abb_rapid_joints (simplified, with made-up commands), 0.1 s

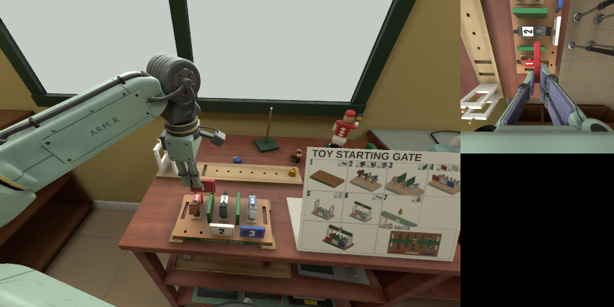R joints -86 108 62 120 -120 -103 -132, 560 127 189, 1 0 -100, -100 -1 -1, 8. Torso joints 608. Base. Camera 242 7 529, 78 6 -62, 8 -100 0
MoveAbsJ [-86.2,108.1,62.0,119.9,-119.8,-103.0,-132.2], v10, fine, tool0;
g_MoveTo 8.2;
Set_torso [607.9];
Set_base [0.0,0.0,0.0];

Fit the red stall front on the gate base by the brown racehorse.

MoveAbsJ [-93.8,106.1,62.1,125.8,-119.7,-101.7,-129.5], v400, fine, tool0;
g_MoveTo 0.3;
Set_base [0.2,-0.1,0.0];
